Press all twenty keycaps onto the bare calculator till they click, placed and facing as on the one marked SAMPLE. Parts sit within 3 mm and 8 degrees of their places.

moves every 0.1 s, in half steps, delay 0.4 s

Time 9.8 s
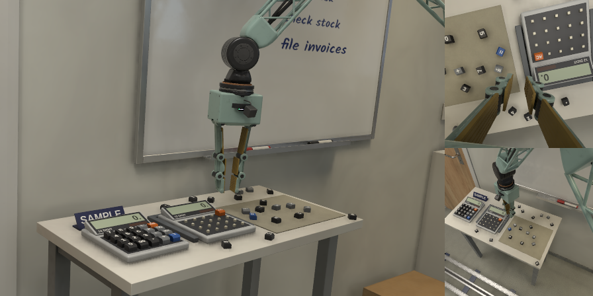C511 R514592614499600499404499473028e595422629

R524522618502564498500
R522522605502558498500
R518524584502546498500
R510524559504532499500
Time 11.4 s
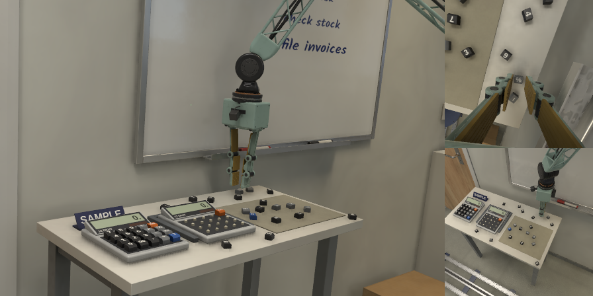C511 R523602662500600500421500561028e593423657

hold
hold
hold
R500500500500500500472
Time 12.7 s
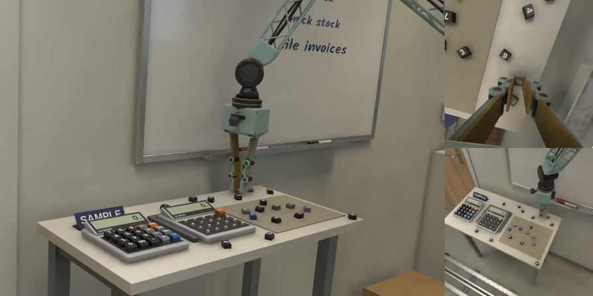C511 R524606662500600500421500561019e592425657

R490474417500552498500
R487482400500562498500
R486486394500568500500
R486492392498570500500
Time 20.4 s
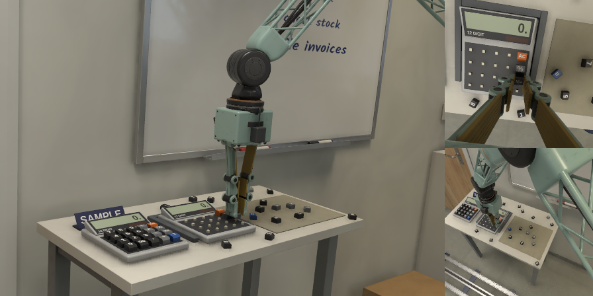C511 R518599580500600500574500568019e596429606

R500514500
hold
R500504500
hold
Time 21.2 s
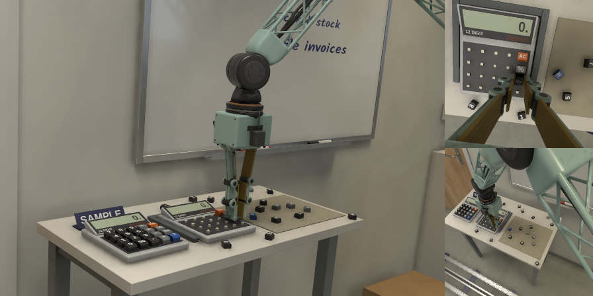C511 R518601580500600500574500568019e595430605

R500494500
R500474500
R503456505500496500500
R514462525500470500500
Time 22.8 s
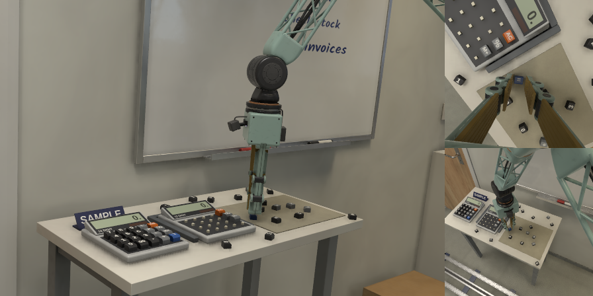C511 R531601600500600500491500600028e598421617

R500514500
R500526498
R498524498
hold
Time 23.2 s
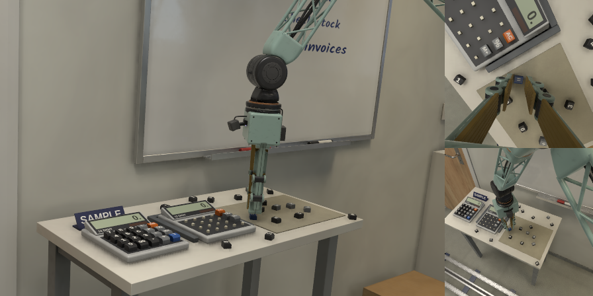C511 R531601600500600500492500600028e598421617

hold
hold
R502500500500500500472
hold
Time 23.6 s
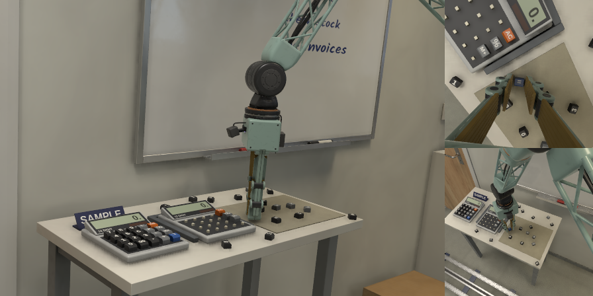C511 R531605599500600500492500600028e596424616

R500500500
hold
hold
hold
R500496500
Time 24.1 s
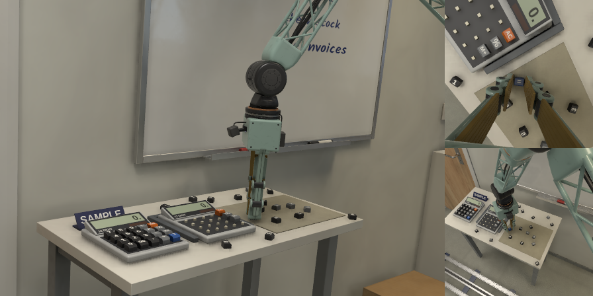C511 R531605600500600500492500600020e597424616

R500474500
R499452496500504500500
R491450472500530500500
R481464444500560500500
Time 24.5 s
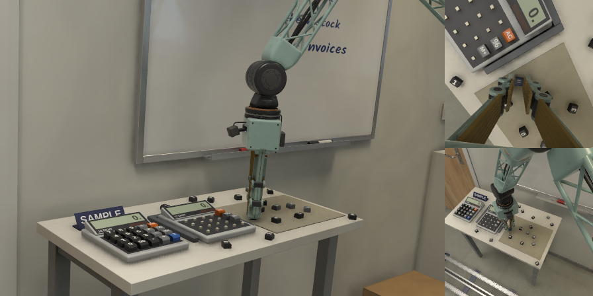C511 R531605600500600500492500600019e597424616

R476482427500576498500
R476492425500576500500
R476502427498574502500
R479508435498568502500
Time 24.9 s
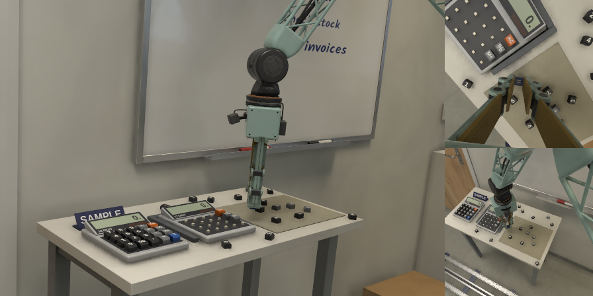C511 R529596594500600500513500599019e600419614

R483512446498558502500
R490518466498536502500
R496518487
R498514500
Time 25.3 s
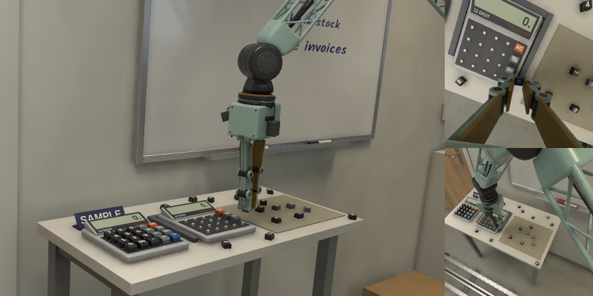C511 R524595579501600501562499579019e600424605

hold
hold
hold
R502500500
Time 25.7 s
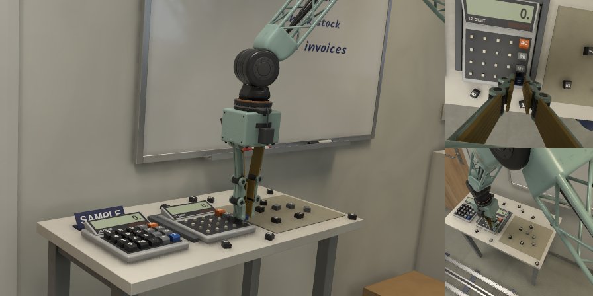C511 R523599575500600500574500568019e598427602

R502504498
R502510498
R500516500
R500512500
hold
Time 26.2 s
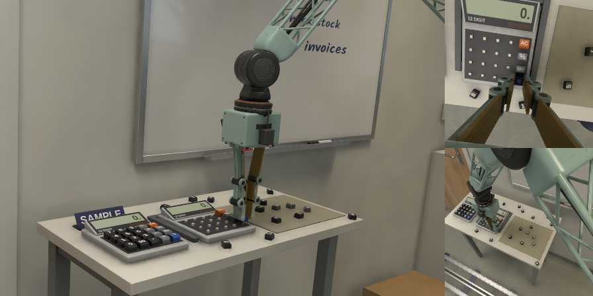C511 R523599575500600500573500568019e598427602

R500502500
hold
R500502500500500500510
R500502500500500500509
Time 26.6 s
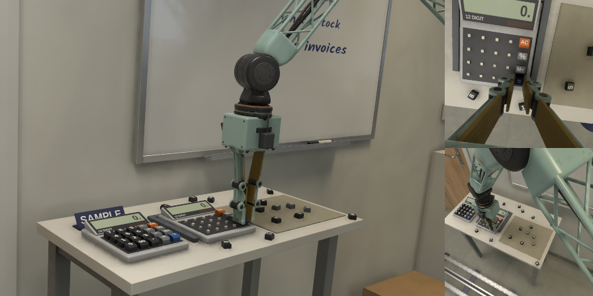C511 R523601575500600500573500568019e597429602

hold
hold
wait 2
R500496500
R500476500
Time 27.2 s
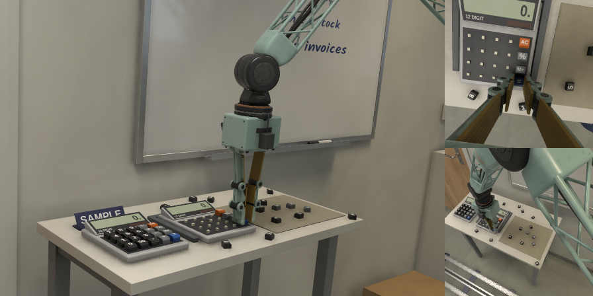C511 R523601575500600500573500568028e597429602

R506454503500496500500
R529454517500474500500
R557470532500450500500
R579488546500430498500
R589494550500420498500
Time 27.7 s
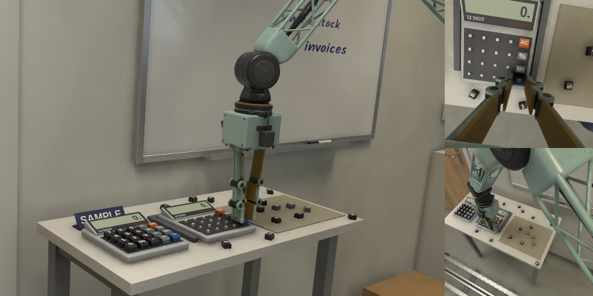C511 R523597575500600500573500569028e599426603

R592500553502416498500
R592502553502416498500
R592502553503418496500
R590506552503420494500
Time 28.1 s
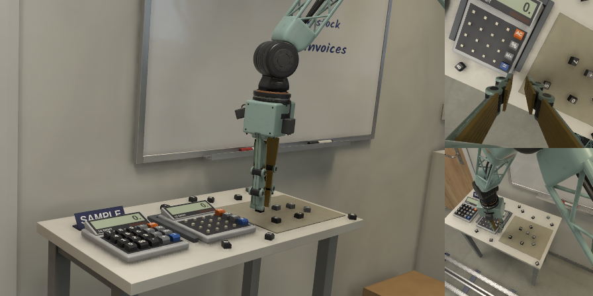C511 R538593583499600499535501594028e607414607

R591506550503420494500
R589508550503420496500
R589510550503420496500
R589512550503420496500
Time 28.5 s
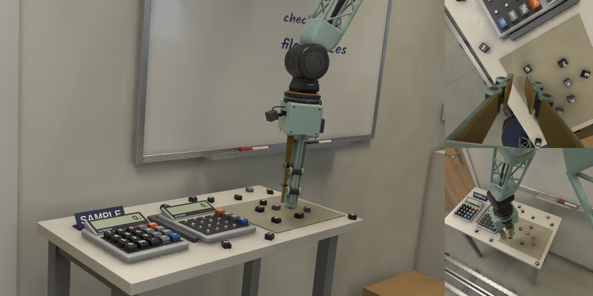C511 R557593594498600499476500597028e613406612

R588512552503420496500
R588512552503420496500
R589516550503420496500
R587520548503422496500
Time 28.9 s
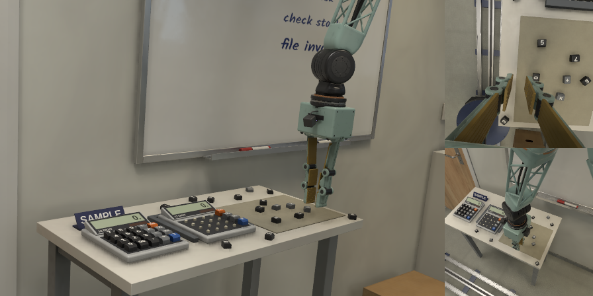C511 R575595604499600500427499568028e617400617

R572522541503436496500
R552520529501454496500
R526516515501474496500
hold
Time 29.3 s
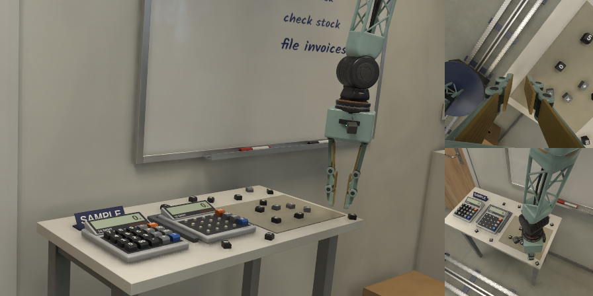C511 R594598615499600500401499517028e619398621

R502502500
hold
hold
hold
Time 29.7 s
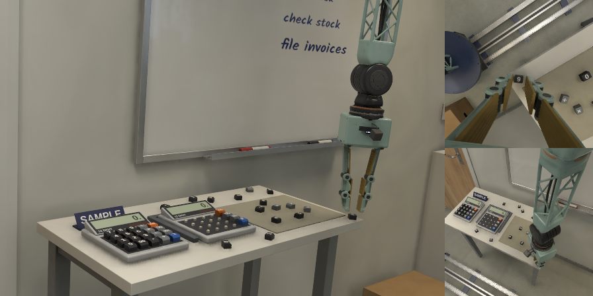C511 R601601619499600500400499494028e616400623

hold
R498516498
R498530498
R498526498500502500500
